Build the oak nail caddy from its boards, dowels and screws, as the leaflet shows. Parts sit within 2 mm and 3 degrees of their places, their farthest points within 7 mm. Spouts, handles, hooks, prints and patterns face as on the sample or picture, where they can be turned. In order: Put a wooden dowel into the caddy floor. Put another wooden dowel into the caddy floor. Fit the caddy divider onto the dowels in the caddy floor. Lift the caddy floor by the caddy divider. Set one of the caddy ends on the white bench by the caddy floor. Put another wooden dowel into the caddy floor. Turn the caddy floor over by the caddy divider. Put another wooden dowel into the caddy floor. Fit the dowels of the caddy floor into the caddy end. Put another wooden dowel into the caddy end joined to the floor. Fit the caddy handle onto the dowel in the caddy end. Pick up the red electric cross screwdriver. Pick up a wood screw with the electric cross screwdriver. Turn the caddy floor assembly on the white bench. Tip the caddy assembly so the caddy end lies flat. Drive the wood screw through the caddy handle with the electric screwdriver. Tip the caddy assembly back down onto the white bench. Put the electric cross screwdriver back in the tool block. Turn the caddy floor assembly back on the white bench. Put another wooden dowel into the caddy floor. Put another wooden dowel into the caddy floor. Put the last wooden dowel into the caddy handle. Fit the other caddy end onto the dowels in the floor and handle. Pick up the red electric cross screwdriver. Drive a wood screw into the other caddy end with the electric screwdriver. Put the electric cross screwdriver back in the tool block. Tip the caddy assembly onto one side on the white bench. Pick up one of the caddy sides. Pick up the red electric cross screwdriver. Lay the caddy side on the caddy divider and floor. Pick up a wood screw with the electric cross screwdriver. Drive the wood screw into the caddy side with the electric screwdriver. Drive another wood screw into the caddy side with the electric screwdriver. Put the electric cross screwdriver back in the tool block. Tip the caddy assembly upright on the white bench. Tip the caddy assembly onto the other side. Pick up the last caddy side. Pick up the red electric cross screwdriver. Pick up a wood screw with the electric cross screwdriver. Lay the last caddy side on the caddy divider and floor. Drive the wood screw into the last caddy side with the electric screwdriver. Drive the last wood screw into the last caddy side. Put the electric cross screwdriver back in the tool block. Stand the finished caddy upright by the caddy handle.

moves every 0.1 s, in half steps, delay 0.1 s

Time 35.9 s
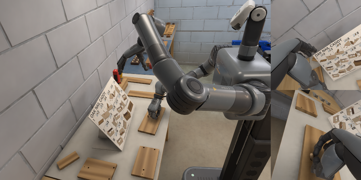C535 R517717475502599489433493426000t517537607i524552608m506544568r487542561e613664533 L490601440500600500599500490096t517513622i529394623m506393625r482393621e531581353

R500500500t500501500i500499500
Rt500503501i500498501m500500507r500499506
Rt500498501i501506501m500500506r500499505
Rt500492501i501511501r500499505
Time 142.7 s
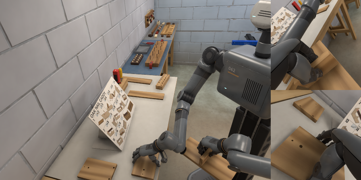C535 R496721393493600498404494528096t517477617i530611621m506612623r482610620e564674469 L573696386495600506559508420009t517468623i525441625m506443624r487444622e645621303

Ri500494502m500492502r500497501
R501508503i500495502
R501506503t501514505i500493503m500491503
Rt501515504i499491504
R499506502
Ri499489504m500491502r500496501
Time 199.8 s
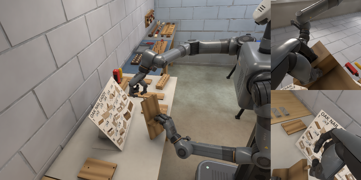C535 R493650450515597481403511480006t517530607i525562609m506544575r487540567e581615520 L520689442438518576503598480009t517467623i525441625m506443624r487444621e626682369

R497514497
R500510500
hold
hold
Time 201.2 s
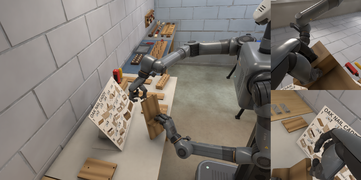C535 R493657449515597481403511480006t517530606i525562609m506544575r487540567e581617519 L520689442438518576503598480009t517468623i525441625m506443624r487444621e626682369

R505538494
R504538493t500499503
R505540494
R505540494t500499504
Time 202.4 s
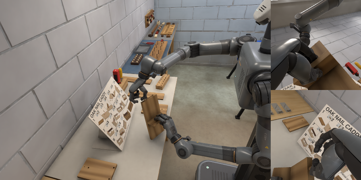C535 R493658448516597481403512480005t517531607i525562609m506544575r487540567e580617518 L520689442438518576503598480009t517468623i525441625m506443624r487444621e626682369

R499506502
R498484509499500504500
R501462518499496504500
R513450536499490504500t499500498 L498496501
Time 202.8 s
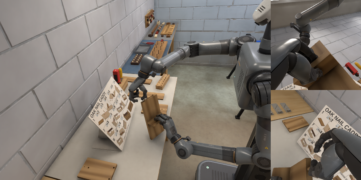C535 R493655449516597482403512479008t518528612i525562609m506544575r487540567e581617519 L520689442438517576503598480009t517467623i525441625m506443624r487444621e627682369

R527454550501484504500t499502496 L500490500
R540466563502478506500e532488566 L500480500
R552476570502474506500 L502470501
R560482576501472504500 L502472501
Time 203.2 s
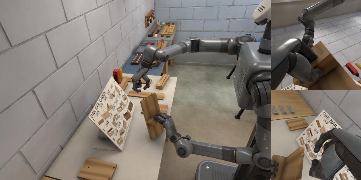C535 R500646461514598485406508466007t517529608i525562609m506544575r487540567e586614530 L520686442438518576504598480009t517468623i525442625m506443625r487444621e627682368

R563484577501470504500 L502480499
R562484575501470504500 L502488499
R560484576501470504500
R560484576501470504500
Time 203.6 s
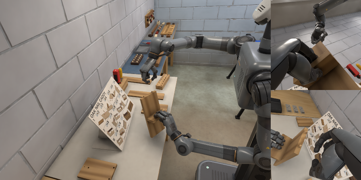C535 R513643478512599489415505447007t517530608i525562609m506544575r487540567e598615545 L520683442438518576504598480009t517468623i525442625m506443625r487444621e627681367

R561484578502470506500e565490549
R563484577502470506500
R563482577501470504500
R560482576501470504500
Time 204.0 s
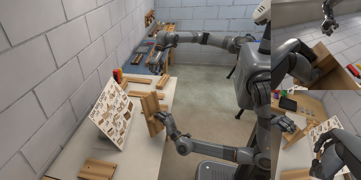C535 R528639497509599494431502427007t517530608i525562609m506544575r487540567e616613558 L520683442438518576504598480009t517468623i525442625m506443625r487444621e627681367

R560484576501470504500 L499498498
R561484578501468504500
R561484578501468504500
R561484578501470504500
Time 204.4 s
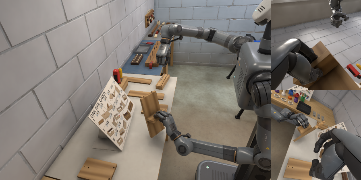C535 R539636512506600497447500415007t517530608i525562609m506544575r487540567e626612563 L520683442438518576504598480009t517468623i525442625m506443625r487444621e627681367

R561482578501470504500e553480511
R561482580501470504500e555474509
R561484580501470504500e548482507
R558486575501472504500e545486503
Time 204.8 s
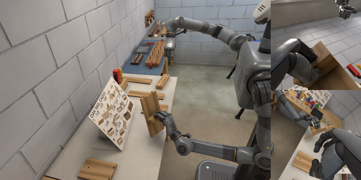C535 R554632531502600499470500405007t517530608i525562609m506544575r487540567e642607566 L520683442438518576504598480009t517468623i525442625m506443625r487444621e627681367

R553486566501476504500
R540488551501480502500
R527492534500486500500
R513496517 Li497531483m500515492r500507497
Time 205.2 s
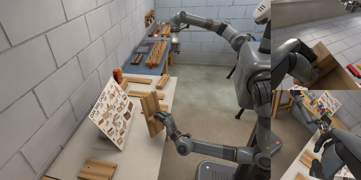C535 R563630542499600500485500401007t517530608i525562609m506544575r487540567e648604566 L520683442438518576504598480009t517468623i525442625m506443625r487444621e627681367

R504500507500498500500
hold
L502498499
hold
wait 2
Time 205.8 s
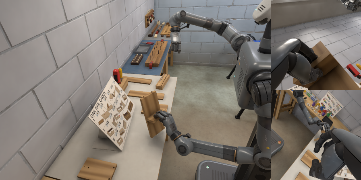C535 R563630543499600500486500401007t517530608i525562609m506544575r487540567e648604566 L520683442438518576504598480009t517468623i525442625m506443624r487444621e627681367

R502500499
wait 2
R502498499 L499496498499500504500
L496492495493502506500
L488486489486502510500
L485480484479502515500
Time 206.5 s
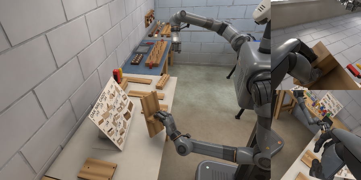C535 R563630543499600500486500401007t517530608i525562609m506544575r487540567e648604566 L519682441438519576501597476009t517468623i525442625m506443624r487444621e625680365

L482476480474504518500
L479472477472504519500
L477470478470504519500
L477472478471504521500
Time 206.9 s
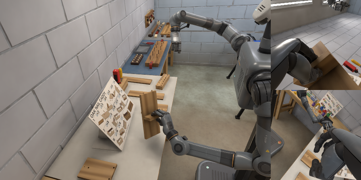C535 R563630543499600500486500401007t517530608i525562609m506544575r487540567e648604566 L515677437437527573488589457009t517468623i525442625m506443624r487444621e618676355

L477472478471504521500
L479472477471504521500
L480472483471504521500
L483476491470504519500
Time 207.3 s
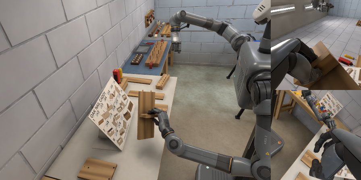C535 R563630543499600500486500401007t517530608i525562609m506544575r487540567e648604566 L510672432435532569475576441009t517468623i525442625m506443625r487444621e611672347

L484482503470504519500
L488486516471504521500
L492492529469504522500
L494494537469504522500
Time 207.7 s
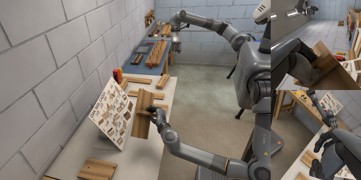C535 R563630543499600500486500401007t517530608i525562609m506544575r487540567e648604566 L506669433431538562462553424009t517468623i525442625m506443625r487444621e600663339

L495496539470504519500
L496496541470506519500
L496496541471506521500
L496496541471504521500
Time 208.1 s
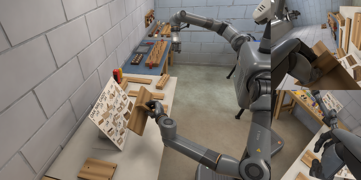C535 R563630543499600500486500401007t517530608i525562609m506544575r487540567e648604566 L504669441428541556454531417009t517468623i525442625m506443625r487444621e591657337

L496496541470504519500
L497496540470504519500
L499496540470504519500e431432508
L502496541468506520500e432428516
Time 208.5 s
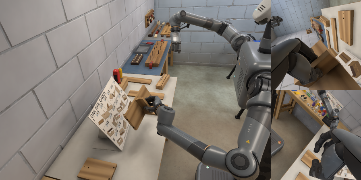C535 R563630543499600500486500401007t517530608i525562609m506544575r487540567e648604566 L503669450423542548449504414009t517468623i525442625m506443625r487444621e577644337

L504498541469506522500
L506498540471506521500
L508500539470504519500
L508498541470504519500
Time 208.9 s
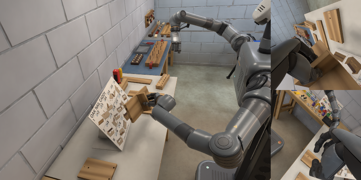C535 R563630543499600500486500401007t517530608i525562609m506544575r487540567e648604566 L503669459418540541447476419009t517468623i525442625m506443625r487444621e563629342

L508500541470504519500
L508502541470504519500
L508500541468504520500
L508500541469504522500
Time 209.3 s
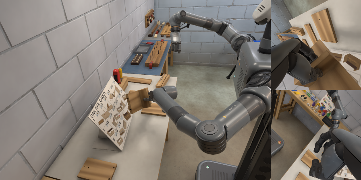C535 R563630543499600500486500401007t517530608i525562609m506544575r487540567e648604566 L504670469413536534451447430009t517468623i525442625m506443625r487444621e552626356

L508500539471504521500
L508502539470504519500
L510502541468504520500
L510502541469504522500e476488574
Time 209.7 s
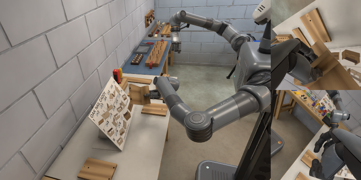C535 R563630543499600500486500401007t517530608i525562609m506544575r487540567e648604566 L505670478409530529459426447009t517468623i525442625m506443625r487444621e546626370

L508502541471504521500
L508502541470504519500
L510502541470504519500
L510504539470504519500
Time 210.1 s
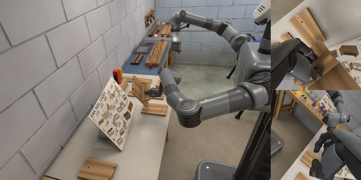C535 R563630543499600500486500401007t517530608i525562609m506544575r487540567e648604566 L506671487406522525470410467009t517468623i525442625m506443625r487444621e543623387

L508504539470504519500
L508504539469504522500
L508502539469504522500
L510504539470504519500
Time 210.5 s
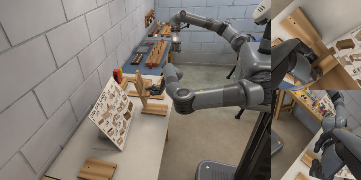C535 R563630543499600500486500401007t517530608i525562609m506544575r487540567e648604566 L507672495404515524482402488009t517468623i525442625m506443625r487444621e543622399

L508510533475504516500t508453473i497531483m500516491r500507497
L506516527481504514500
L505522517486502510500e513490544
Re502494499 L502524508493502506500e509486531
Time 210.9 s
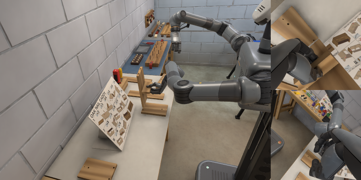C535 R563630544499600500486500401007t517530608i525562609m506544575r487540567e648604566 L509675503403507525495401509009t517468623i524442625m506443624r487444621e547621416

L501518502e505494515
L502512499500500500500
hold
L501500498
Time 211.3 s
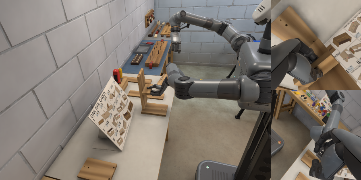C535 R563630543499600500486500401007t517530608i525562609m506544575r487540567e648604566 L509679504403506525496401511009t517468623i524442625m506443624r487444621e548620418

hold
hold
L500496500501500502500
R493502498500504500500 L500498500
R480506497501508498500 L502500499501500504500
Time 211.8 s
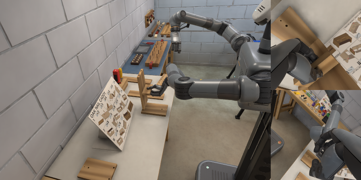C535 R563630543499600500485500401007t517530608i525562609m506544575r487540567e648604566 L509679504403506525497401511009t517468623i524442625m506443624r487444621e548620418

R460510497503516497500 L502502499504502507500
R441514497503526497500 L500504500505502509500e501494504
R424518491503532497500 L498506499505500509500t509453472i497530483m500515492r500506498e503488510
R416520485503534497500 L500506500502500508500e503488511
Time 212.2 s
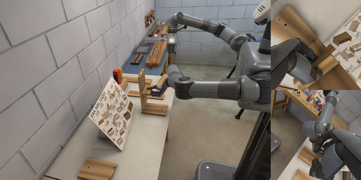C535 R553632543502600501471502404007t517530608i525562609m506544575r487540567e639608566 L509680504403501526501400509009t517468623i524442625m506443624r487444621e548619419

R412518478503536497500 L502508499e502492508
R410514471503538497500 L502506499e502490508
R411512462502538499500 Le502488508
R412510455502538499500 L499500498e502486508
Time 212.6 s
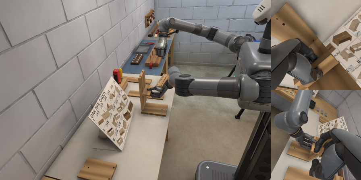C535 R536636539506600502449505414007t517530608i525562609m506544575r487540567e628611563 L509682504403499526503400508009t518468623i524442625m506443624r487445621e549618421

R414506450502538501500 Le501492504
R416502444503536503500
R419500439501534504500
R424496433502534506500
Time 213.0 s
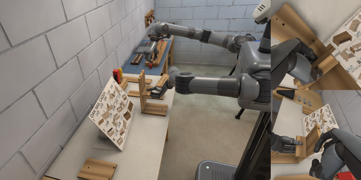C535 R515637527507600501425506434007t517530608i525562609m506544575r487540567e611612556 L509682504403499526503400508009t518468623i524442625m506443624r487445621e549616422

R429494429500534508500
R435494430501530510500
R449502440501524510500
R463512453500518508500
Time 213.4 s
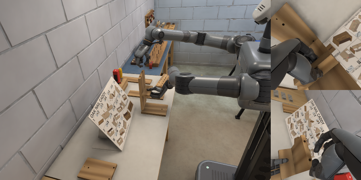C535 R499637512502600500412502453007t517530608i525562609m506544575r487540567e601612549 L509682504403499526503400508009t518468623i524442625m506443624r487445621e549617422

R481524470499510504500
R492530488499504504500
R499526498501502502500
R502514499
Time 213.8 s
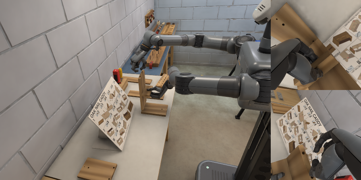C535 R495642507499600500409499459007t517530608i525562609m506544575r487540567e599615547 L509682504403499526503400508009t518468623i524442625m506443624r487445621e549617422

R502506499
hold
hold
hold
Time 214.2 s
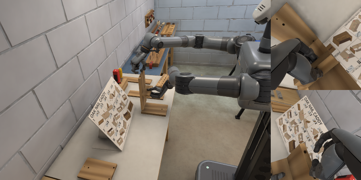C535 R495644507499600500409499459007t517530608i525562609m506544575r487540567e599615547 L509682504403499526503400508009t518468623i524442625m506443624r487445621e549617422

L502500499501502502500
L502502499
L500506500
L500508500501500502500
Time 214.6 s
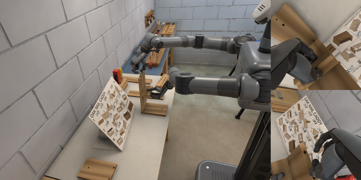C535 R495644507499600500409499459007t517530608i525562609m506544575r487540567e599615547 L509683504404499527504400508009t518468623i524442625m506443624r487445621e549617422

L502508499
L502506499501502502500t507452472i497530483r500505498
L502506499
L502506499
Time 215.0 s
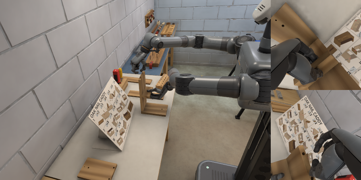C535 R495644507499600500409499459007t517530608i525562609m506544575r487540567e599615547 L509685504404498528504400508009t517468623i524442625m506443624r487445621e549618422

hold
L500502500
L500502500
hold
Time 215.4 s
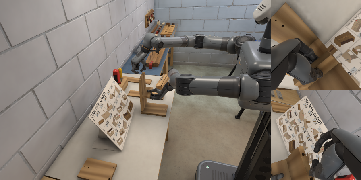C535 R495643507499600500409499459007t517530608i525562609m506544575r487540567e599615547 L509686504404498528505400508009t517468623i524442624m506443624r487445621e550619422

L500502500
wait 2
R500506500
R502514501
R504524501498502501500e509506508
R504530501
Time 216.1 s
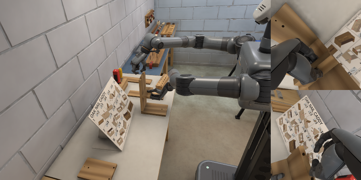C535 R495646507499600500409499459007t517530608i525562609m506544575r487540567e600616548 L509686504404498528505400508009t517468623i524442624m506443624r487445621e549619422

R502530501500502500500
R500528500
R502526499 L500502500
R502524499 L500504500
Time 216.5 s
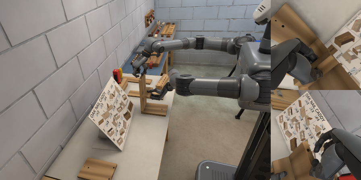C535 R496651507499600499408499461006t517530607i525562609m506544575r487540567e601619548 L509686504404498527505400508009t517468623i524442624m506443624r487445621e549619422

R500530500 L501504502
R500536500 L501504502
R499540502 L501504502
R499542502
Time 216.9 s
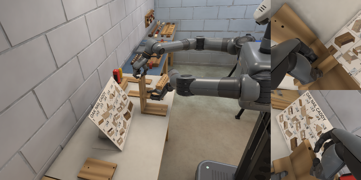C535 R496653507498600500408498461005t517532604i525562609m506544575r487540567e602620548 L509687503404498527505400508009t517468623i524442624m506443624r487445621e550620422

Ri500498500
R499538498t500500503i500496498m500500497r500500497
R498538499i500495498
Rm500500497r500500497
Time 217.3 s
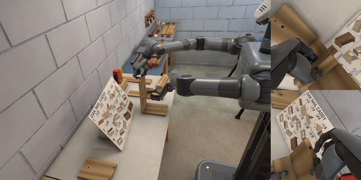C535 R496654507498600500408498461004t518532603i525562609m506544573r487540565e601620548 L509687503404498527505400508009t517468623i524442624m506443624r487445621e550620422

Rt500500504m500500497r500500497
Rm500500497r500500497
Rm500500497r500500497
hold
